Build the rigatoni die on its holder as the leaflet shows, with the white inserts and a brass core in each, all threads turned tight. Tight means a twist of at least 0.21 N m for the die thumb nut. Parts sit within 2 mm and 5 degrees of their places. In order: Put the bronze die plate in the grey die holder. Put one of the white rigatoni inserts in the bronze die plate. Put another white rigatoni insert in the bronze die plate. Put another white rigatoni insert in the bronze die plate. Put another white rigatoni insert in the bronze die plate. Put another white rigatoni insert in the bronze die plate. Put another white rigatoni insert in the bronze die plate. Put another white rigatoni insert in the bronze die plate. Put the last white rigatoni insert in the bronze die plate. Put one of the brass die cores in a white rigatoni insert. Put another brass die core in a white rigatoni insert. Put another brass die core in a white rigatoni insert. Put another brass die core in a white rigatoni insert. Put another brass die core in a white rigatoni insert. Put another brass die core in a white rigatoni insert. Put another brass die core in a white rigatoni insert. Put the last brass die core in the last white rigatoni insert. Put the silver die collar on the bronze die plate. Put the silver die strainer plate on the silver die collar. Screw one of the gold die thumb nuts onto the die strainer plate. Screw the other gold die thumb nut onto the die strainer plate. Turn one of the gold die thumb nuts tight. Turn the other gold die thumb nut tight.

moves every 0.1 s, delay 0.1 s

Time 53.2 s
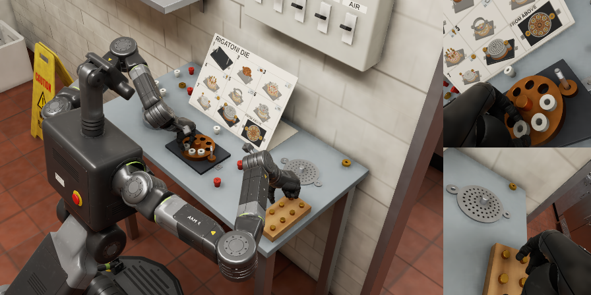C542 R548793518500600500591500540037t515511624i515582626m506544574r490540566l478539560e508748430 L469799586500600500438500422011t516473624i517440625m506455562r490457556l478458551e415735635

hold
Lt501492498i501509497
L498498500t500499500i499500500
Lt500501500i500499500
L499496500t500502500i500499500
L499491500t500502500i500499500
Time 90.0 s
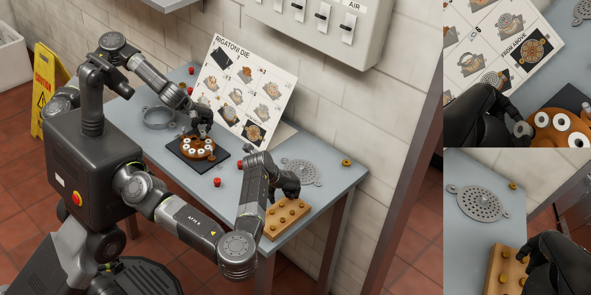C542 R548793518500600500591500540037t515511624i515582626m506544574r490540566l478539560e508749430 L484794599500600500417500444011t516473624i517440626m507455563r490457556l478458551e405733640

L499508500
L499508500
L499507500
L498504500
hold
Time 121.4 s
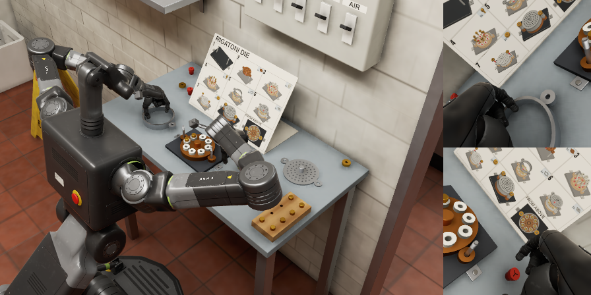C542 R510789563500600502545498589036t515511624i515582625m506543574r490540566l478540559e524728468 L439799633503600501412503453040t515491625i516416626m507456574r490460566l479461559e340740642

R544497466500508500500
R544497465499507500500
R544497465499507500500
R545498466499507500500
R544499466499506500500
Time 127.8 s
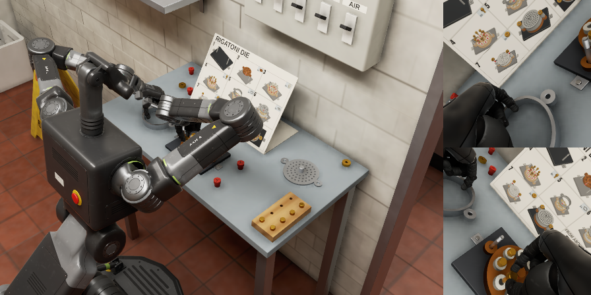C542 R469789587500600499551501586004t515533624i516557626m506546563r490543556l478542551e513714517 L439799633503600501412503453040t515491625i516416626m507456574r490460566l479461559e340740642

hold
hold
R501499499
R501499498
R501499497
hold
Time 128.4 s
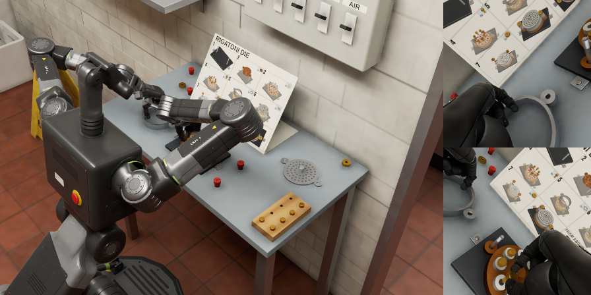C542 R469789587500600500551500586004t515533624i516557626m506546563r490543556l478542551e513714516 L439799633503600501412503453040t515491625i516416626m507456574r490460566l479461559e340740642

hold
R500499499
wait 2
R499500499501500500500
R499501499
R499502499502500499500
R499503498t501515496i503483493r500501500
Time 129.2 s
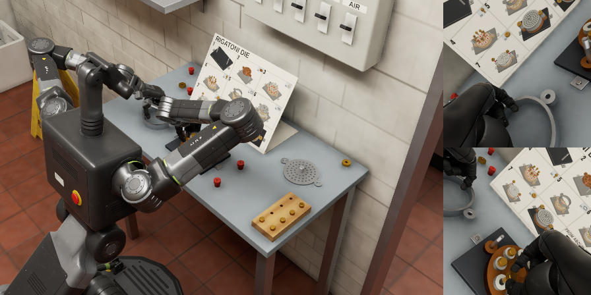C542 R469790587500600500551500586004t515533624i516557626m506546563r490543556l478542551e514715516 L439799633503600501412503453040t515491625i516416626m507456574r490460566l479461559e340740642

R499504498502500499500
R500505498
R500505499
R500505499t502517494
R500505499
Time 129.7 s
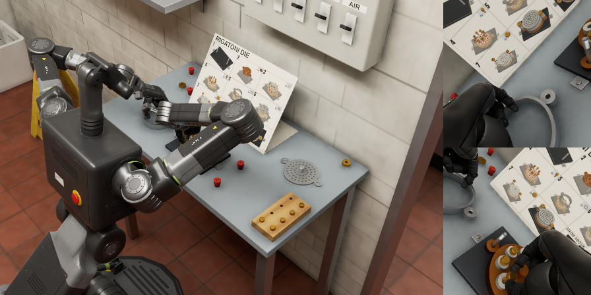C542 R469793587501600503551497586004t515532624i517557625m506546563r490543556l478542551e514717518 L439799633503600501412503453040t515491625i516416626m507456574r490460566l479461559e340740642

R500505498
R500505498
R500505499t502516495
R500505499
R500504499
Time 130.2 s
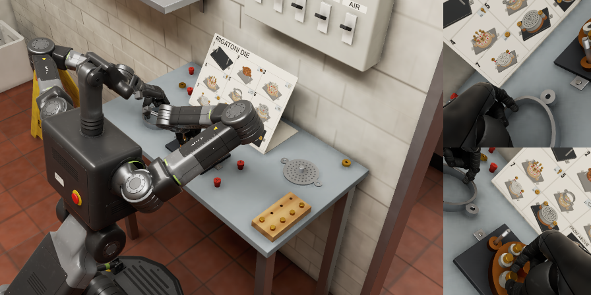C542 R469795587501600503551497586004t515532624i517557625m506546563r490543556l478542551e514718519 L439799633503600501412503453040t515491625i516416626m507456574r490460566l479461559e340740642

hold
R500499499
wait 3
Rt503516495
hold
Ri502485494
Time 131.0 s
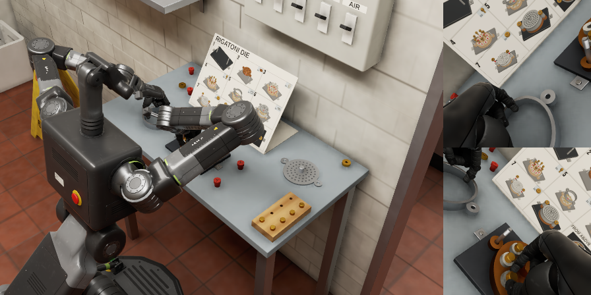C542 R469796587501600503551497586004t515532624i517557625m506546563r490543556l478542551e514719519 L439799633503600501412503453040t515491625i516416626m507456574r490460566l479461559e340740642

Rt501507498i500492497
R500500498t499500500i500501500
Rt500499500
R500501499t500498500i501501500
R500496499t500498500i500501500
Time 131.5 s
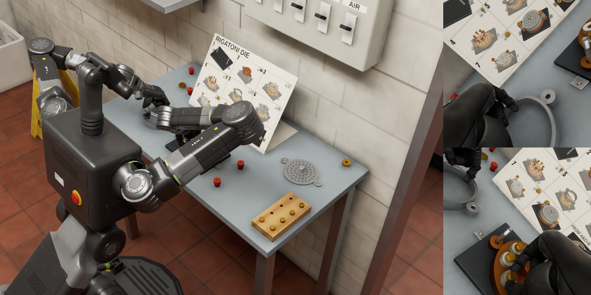C542 R469796587501600503551497586006t515531624i517559626m506546563r490543556l478542551e514719519 L439799633503600501412503453040t515491625i516416626m507456574r490460566l479461559e340740642

R500488498t500497500i500503500
R500481497t500492500i499511500m500500503r500499502l500499501
R501479496t500487500i499516500m500498507r500498506l501498505
R504480493t500484500i498519500m500497506r500498504l500498504
R508482489m500499507r500497504l501498504
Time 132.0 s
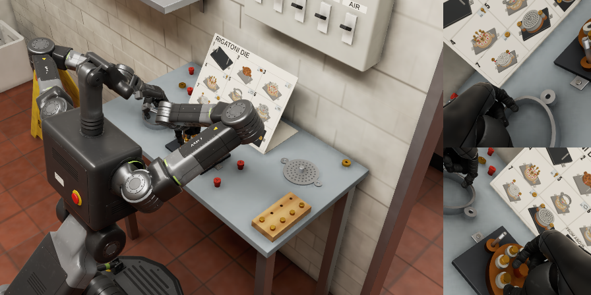C542 R469791586501600503551497586019t515522624i516569626m506545566r490542558l478541552e514716516 L439799633503600501412503453040t515491625i516416626m507456574r490460566l479461559e340740642

R513485484t500494500i499507500m500500505r500498504l501499504
R517488479500501500500l501500504e508494469
R521490475500502500500m500500502e509495463
R525493472500502500500r500501502
R530495469500503500500l500500501
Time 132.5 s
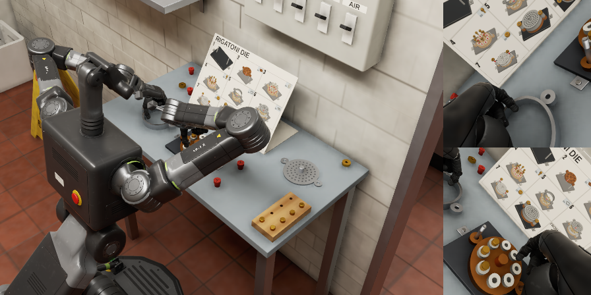C542 R476784578501600503552497585036t515511624i515582626m506543574r490539564l479539559e518713502 L439799633503600501412503453040t515491625i516416626m507456574r490460566l479461559e340740642

R534497465499504500500
R538499463499504500500e507514440
R541500463499504500500
R539499466500504500500
R535499468500504500500
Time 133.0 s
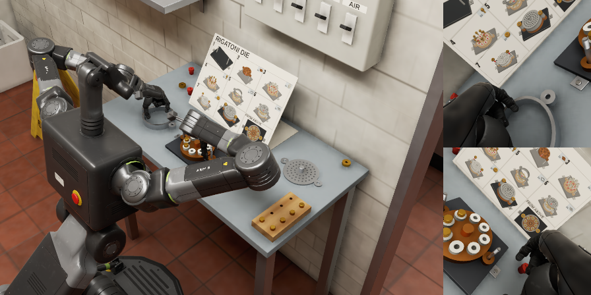C542 R494783560501600502557498582036t515511624i515582626m506543574r490540566l479539560e522720473 L439799633503600501412503453040t515491625i516416626m507456574r490460566l479461559e340740642

R532499467499504500500
R530499466499503500500
R528499465499503500500
R525499463499503500500
R523499462499504500500
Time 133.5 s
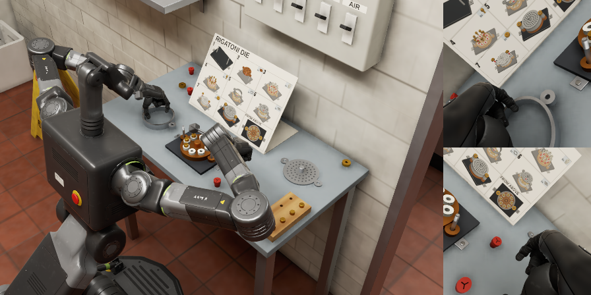C542 R512783541501600501563499578036t515511624i515582626m506543574r490540566l479539560e515738441 L439799633503600501412503453040t515491625i516416626m507456574r490460566l479461559e340740642

R520499462500504500500
R519500460500503500500
R519501456499503500500
R518502458499503500500e469537471
R516503463499503500500e473533479
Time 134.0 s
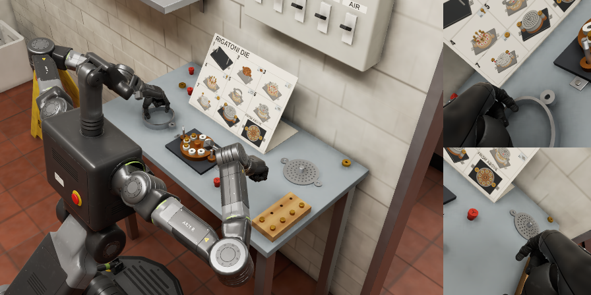C542 R522783522500600501567499574036t515511624i515582626m506543574r490540566l479539560e503752426 L439799633503600501412503453040t515491625i516416626m507456574r490460566l479461559e340740642

R514506470e477527485
R513508475499501500500e480521489
R511511480
R509512486500501500500
R507514491
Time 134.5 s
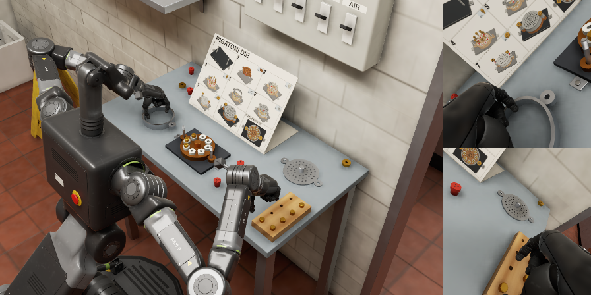C542 R530787505500600501569499572036t515511624i515582626m506543574r490540566l479539560e490767417 L439798633503600501412503453040t515491625i516416626m507456574r490460566l479461559e340740642

R504514495
R502511498
hold
hold
hold
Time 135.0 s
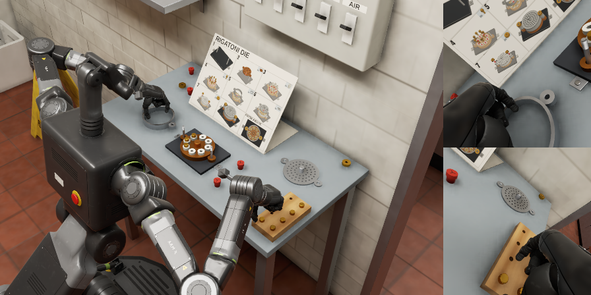C542 R531793503500600501570500572036t515511624i515582626m506543574r490540566l479539560e487769416 L439798633503600501412503453040t515491625i516416626m507456574r490460566l479461559e340740642

hold
hold
R499499501
R499499502
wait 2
R500500500
R500505500t500506500i500494500
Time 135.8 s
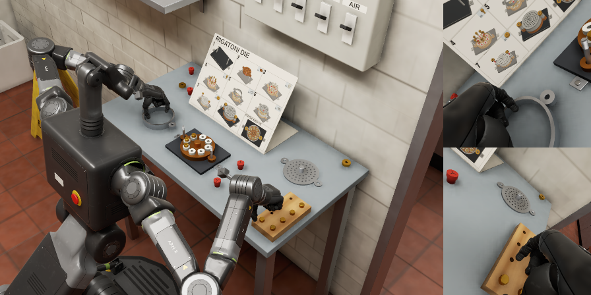C542 R531793504500600501570499572036t515511624i515582626m506543574r490540566l479539560e487768416 L439798633503600501412503453040t515491625i516416626m507456574r490460566l479461559e340740642

R500511501499500500500t500512500i500488500
R500514501t500512500i500488500
R500514501t500511500i500487500e497504499
R500511500t500510500i501486500
R500507500t500510500i500492500
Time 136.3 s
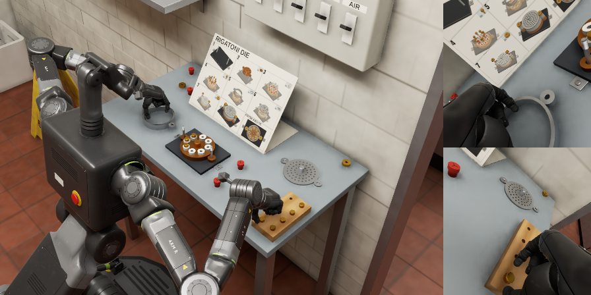C542 R531798504500600500569500572017t515523625i515569626m507543574r490540566l479539560e486769415 L439799633503600501412503453040t515491625i516416626m507456574r490460566l479461559e340740642

R500503500t500508500i501494499
Rt500504499i501492498l500500499
Rt501509497i502486496m500500497r500501498l500500498
R500500500t502515494i503481493r500500497l501500497
R499494500m500500497r500500497
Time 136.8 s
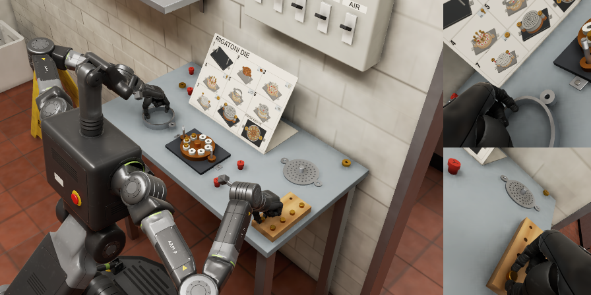C542 R531800504500600500570500572004t515532624i516558626m507543573r490540565l478539559e486769415 L439798633503600501412503453040t515491625i516416626m507456574r490460566l479461559e340740642

R499486500t502516495m500500497r500500497l501501497
R499481501i503483494m500500497r500500497
R499481502m500500497l500500498
R495485509m500500497r500500497l500500498
R490490518
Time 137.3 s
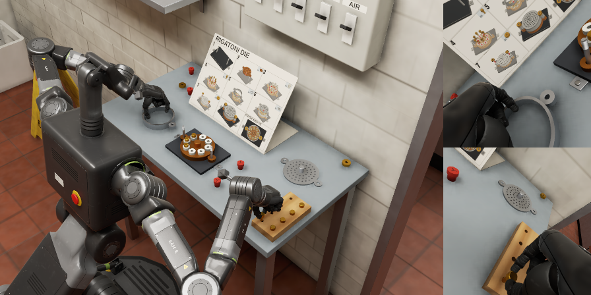C542 R531794504500600500570500572003t515532624i516557626m507544568r490540561l479540555e488768416 L439798633503600501412503453040t515491625i516416626m507456574r490460566l479461559e340740642

R486494529500499500500m500500497r500501497l500501498
R484495538
R483495543500498500500m500500497l500501498
R483495545500497500500m500501498r500501499
R480496545500497500500
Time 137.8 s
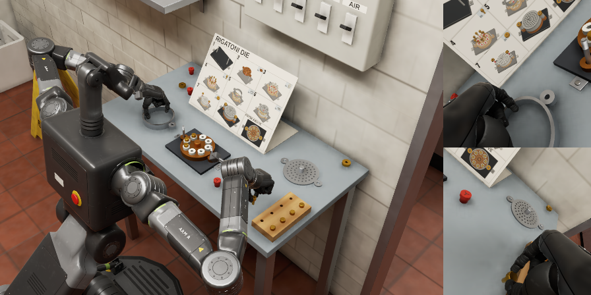C542 R524790520500600500568500573003t515532624i516557626m507544565r490541557l478541552e502755424 L439798633503600501412503453040t515491625i516416626m507456574r490460566l479461559e340740642

R477496545500497500500e532459544
R474496544501497500500i503483493r499501499l500501500e527458548
R471495543501497500500
R467496541500497500500
R464496538500497500500
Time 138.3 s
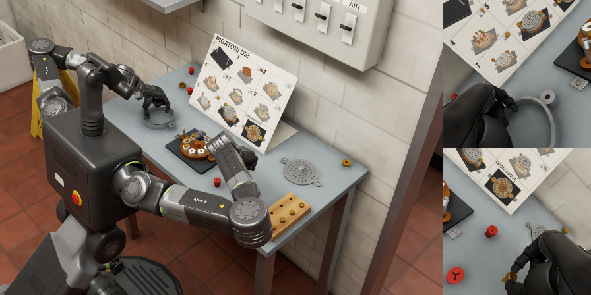C542 R513789543500600500564500577004t515532624i516556626m507545563r490542556l478542551e518733448 L439799633503600501412503453040t515491625i516416626m507456574r490460566l479461559e340740642

R463496535501497500500e508472557
R462496532501497500500e503474556
R463495530501497500500e499478554
R463496530500497501500e496482554
R463497531500497501500e491484556
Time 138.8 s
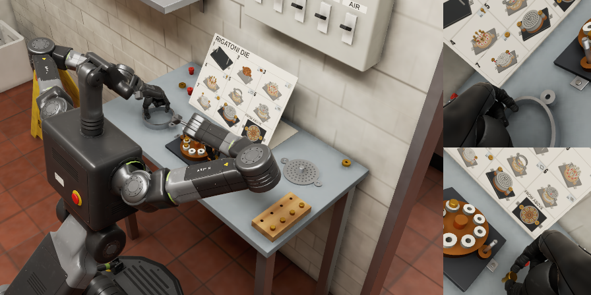C542 R494787562501600500560500580004t515531624i516556626m507545563r490543556l478542551e522719478 L439799633503600501412503453040t515491625i516416626m507456574r490460566l479461559e340740642

R463498533e488487558
R468501530501498500500e486491551
R475503524e488496540
R484506516
R491507509
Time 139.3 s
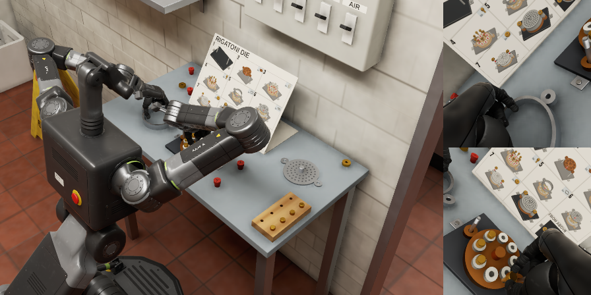C542 R477787578500600499557500582004t515531624i516556626m507545563r490543556l478542551e517713505 L439799633503600501412503453040t515491625i516416626m507456574r490460566l479461559e340740642

R496505503
hold
hold
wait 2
R501499498
R501499497
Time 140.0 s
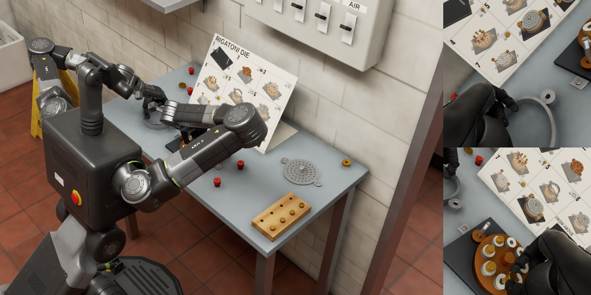C542 R474790581500600500557500582004t515531624i516556626m507545563r490543556l478542551e516714510 L439799633503600501412503453040t515491625i516416626m507456574r490460566l479461559e340740642

hold
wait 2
R500499499
R500500500501500499500
R500501500
R500502499501500499500
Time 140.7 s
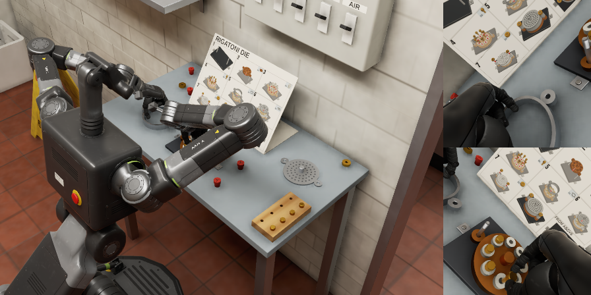C542 R475790581500600500557499582004t515531624i516556626m507545563r490543556l478542551e516714510 L439799633503600501412503453040t515491625i516416626m507456574r490460566l479461559e340740642

R500503498
R499504498502500499500
R499505498
R500505499
R500505499
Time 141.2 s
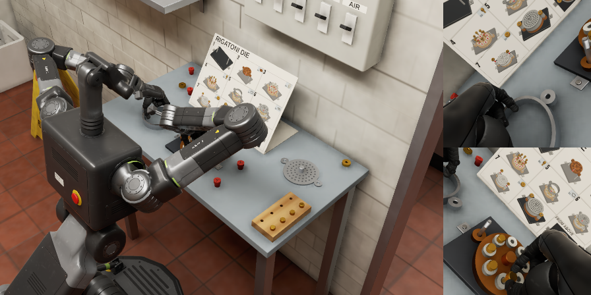C542 R474792581502600503557497582004t515531624i516556626m507545563r490543556l478542551e516715511 L439799633503600501412503453040t515491625i516416626m507456574r490460566l479461559e340740642

R500505499
R500505498
R500505498
R500505499
R500505499
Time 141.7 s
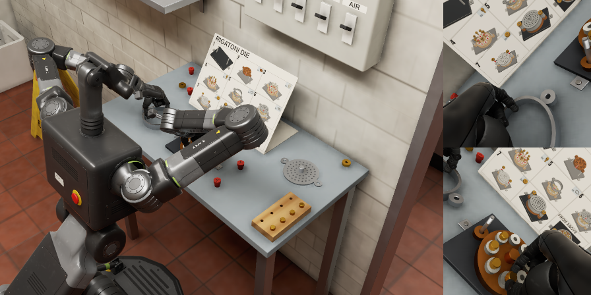C542 R474795581502600503557497582004t515531624i516556626m507545563r490543556l478542551e517717512 L439799633503600501412503453040t515491625i516416626m507456574r490460566l479461559e340740642

hold
hold
R500499499
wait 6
R500500498t501511497i502488496
Rt500503499i500496499
R500501498t500499500i500501500
R500500498t500499500i500501500
